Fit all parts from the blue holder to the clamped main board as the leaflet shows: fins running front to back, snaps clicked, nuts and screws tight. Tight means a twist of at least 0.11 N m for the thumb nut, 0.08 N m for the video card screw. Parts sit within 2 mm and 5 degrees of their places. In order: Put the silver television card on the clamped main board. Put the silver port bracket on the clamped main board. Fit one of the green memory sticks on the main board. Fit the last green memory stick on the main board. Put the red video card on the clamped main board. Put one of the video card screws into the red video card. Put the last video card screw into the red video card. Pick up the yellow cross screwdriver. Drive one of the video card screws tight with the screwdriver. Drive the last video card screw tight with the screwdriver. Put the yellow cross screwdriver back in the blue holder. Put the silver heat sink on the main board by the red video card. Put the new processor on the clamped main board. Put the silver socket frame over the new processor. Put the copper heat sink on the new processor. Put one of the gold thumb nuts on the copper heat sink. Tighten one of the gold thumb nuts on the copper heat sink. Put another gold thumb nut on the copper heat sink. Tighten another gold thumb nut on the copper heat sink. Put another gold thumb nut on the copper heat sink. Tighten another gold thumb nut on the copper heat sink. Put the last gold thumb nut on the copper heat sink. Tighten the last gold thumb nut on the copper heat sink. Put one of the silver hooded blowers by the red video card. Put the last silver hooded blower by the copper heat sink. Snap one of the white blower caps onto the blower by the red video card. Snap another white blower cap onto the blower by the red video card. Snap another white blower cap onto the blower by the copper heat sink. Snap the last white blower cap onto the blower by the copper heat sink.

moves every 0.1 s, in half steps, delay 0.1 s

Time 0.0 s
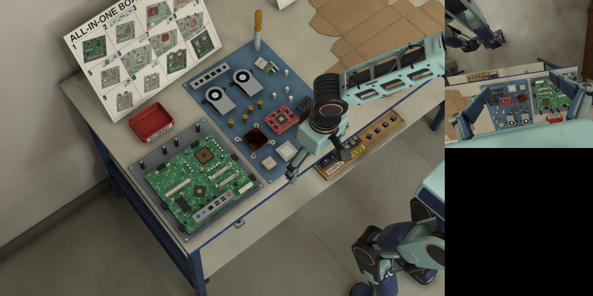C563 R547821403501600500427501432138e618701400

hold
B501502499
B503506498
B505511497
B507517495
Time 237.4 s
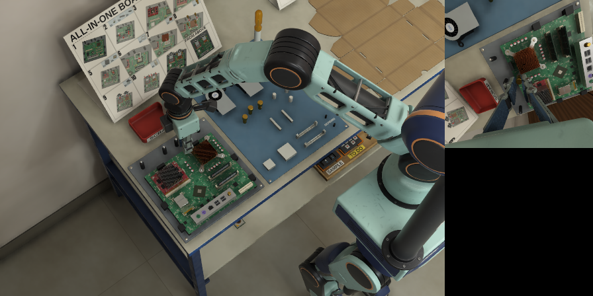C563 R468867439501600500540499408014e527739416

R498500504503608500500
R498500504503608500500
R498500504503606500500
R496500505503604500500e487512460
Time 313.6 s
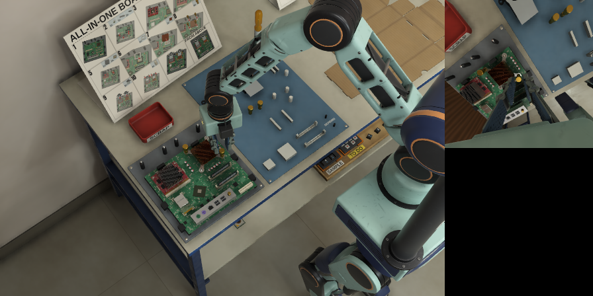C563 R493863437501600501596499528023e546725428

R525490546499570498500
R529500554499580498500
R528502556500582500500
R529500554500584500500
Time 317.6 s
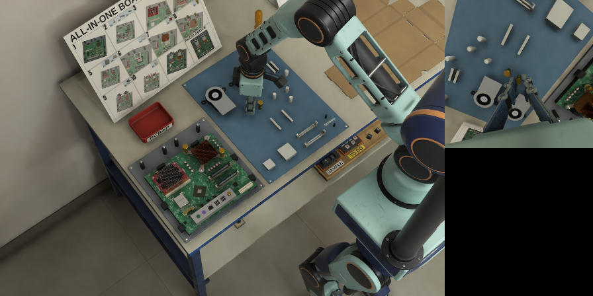C563 R513875474501600500488500401014e544733436

R500434500
R496418498500494500500
R491426492499474498500
R483452485499454498500
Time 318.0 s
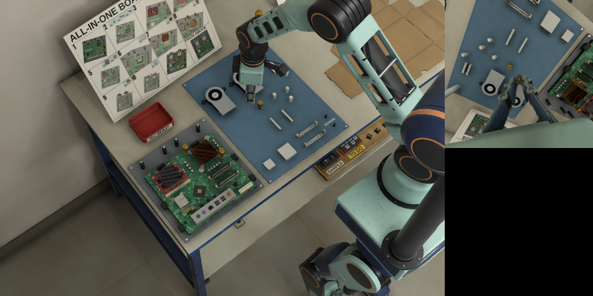C563 R513860474500600500492500400014e549724432

R473478481500434500500
R469494476500420500500
R468500474500416500500e501504504
R468500474500414500500e499504506
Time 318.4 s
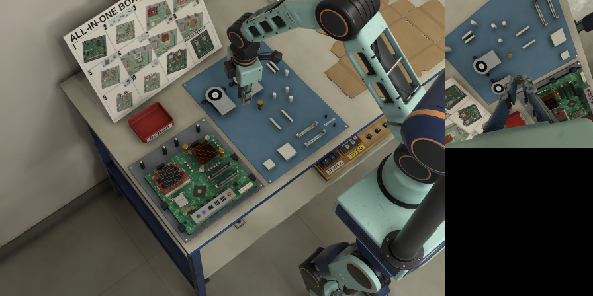C563 R507855469501600500544500410014e552721431

R469500473498414501500e503504510
R468500474498414501500
R468500474500416503500
R468500474500414503500
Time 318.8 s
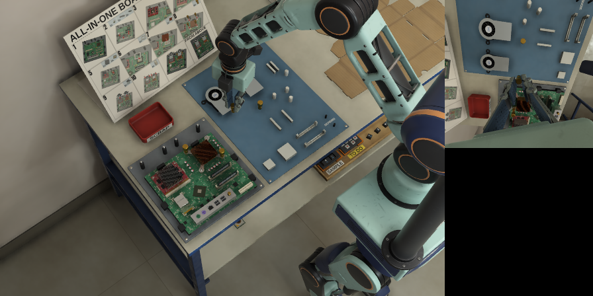C563 R500855463500600500590499457014e552722432

R469500473500414500500
R469500473500414500500
R468500474500414503500
R468500474498414501500
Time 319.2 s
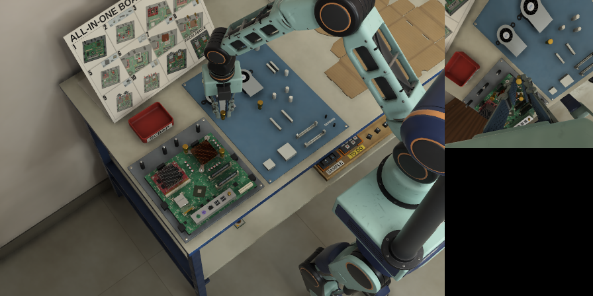C563 R493855458500600500598500521014e552725436

R468502474500412500500
R468502474500416500500
R472504476498422501500e490518510
R477510480498434501500e488518507
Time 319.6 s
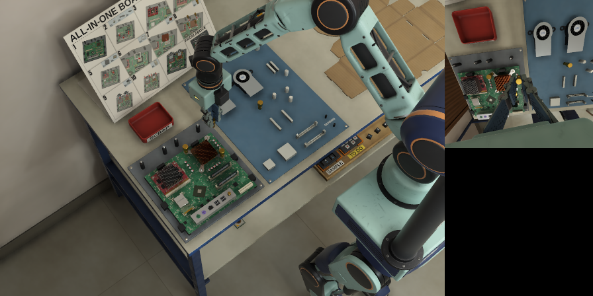C563 R486855452501600499565500576014e551729440

R483524485500454500500e486522511
R490532493501476502500
R496530495500488503500
R500518497
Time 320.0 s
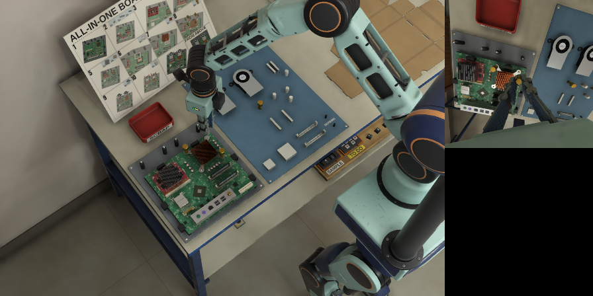C563 R482861450501600499539500592014e548733442

R501508502500500500500
R500504503
R500502500
hold
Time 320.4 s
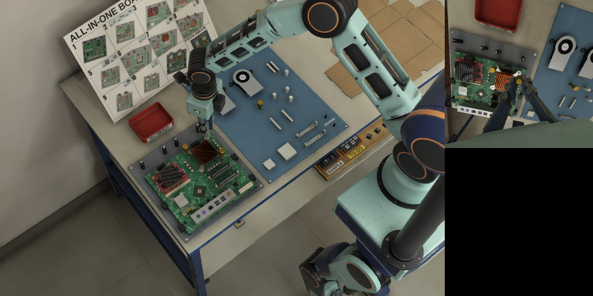C563 R483863450501600499539500592014e547735442

hold
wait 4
R495502504502500499500
R491504505504500499500
R494504502
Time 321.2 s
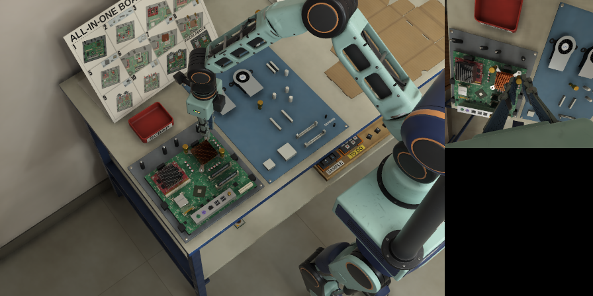C563 R482863450501600500539500592014e547735442

R498504501
hold
hold
hold
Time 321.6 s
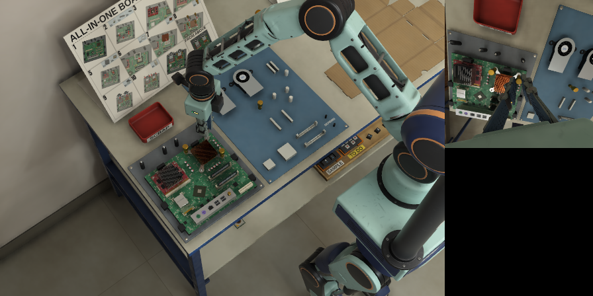C563 R482864451501600501539498592014e546736442

hold
R502500499500498500500
R500502497
R499506498
R500508500
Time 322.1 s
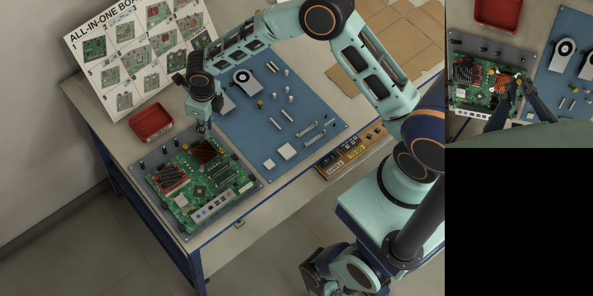C563 R482864450501600501538498593014e546736442

R500508500
R500508500
R500508500
R500508500
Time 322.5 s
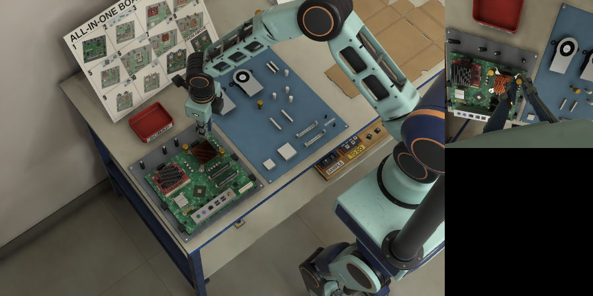C563 R482866450501600501538499593014e545737442

R500508500
R500508500
hold
hold
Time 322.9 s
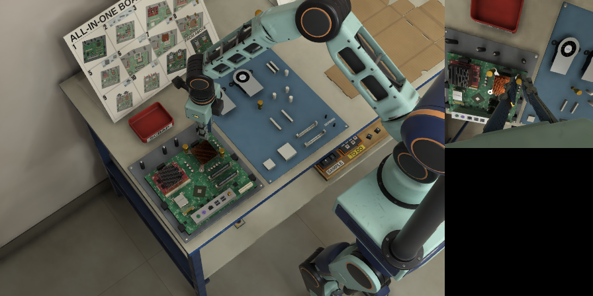C563 R481867450501600501538498593014e544738442

R500504500500544500500
R500504500501590502500
R500504500501608502500
R500504500501606502500
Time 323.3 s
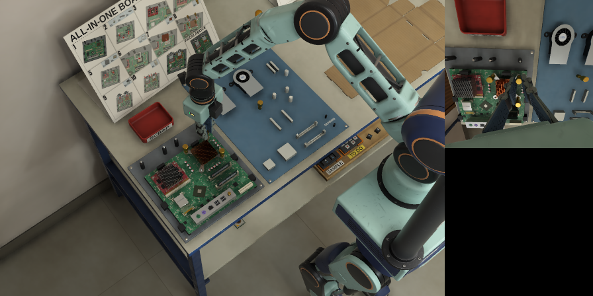C563 R482867450501600501566499575014e543737439

R500504500500608500500
R498504501500610500500
R498504501501608502500e477494457
R498502501503608500500
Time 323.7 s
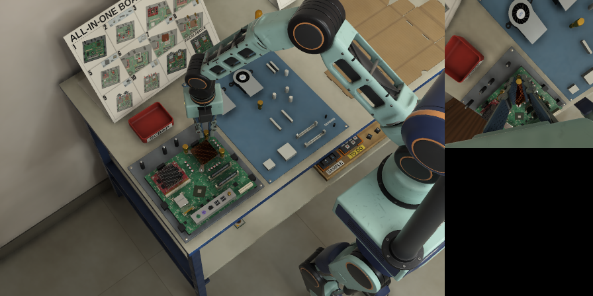C563 R482867450501600501600499504014e539735433

R498502501503606500500
R498502501501606502500
R497502502501608502500
R497502502501610502500
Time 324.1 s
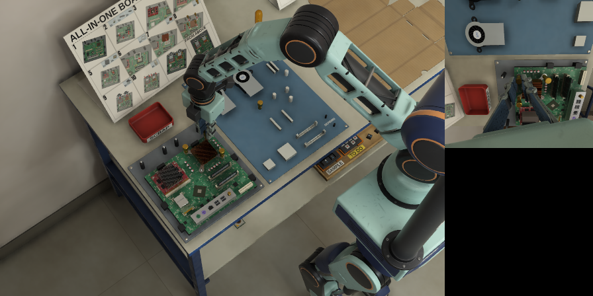C563 R482867450501600501572500431014e535734424

R498502504501608502500
R498502504501604502500
R498502504503608500500
R498502504504608502500e479508453
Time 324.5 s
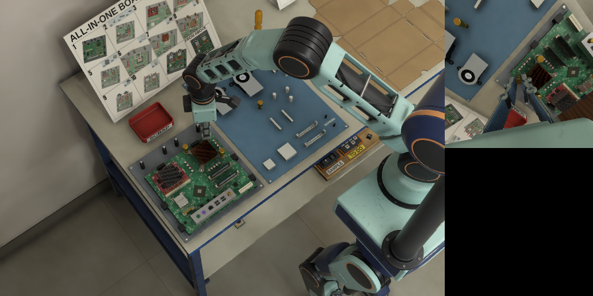C563 R482867450501600500500500400014e532734417

R498502504504606502500
R498502504502608503500
R498502504501608502500
R499502506501606502500
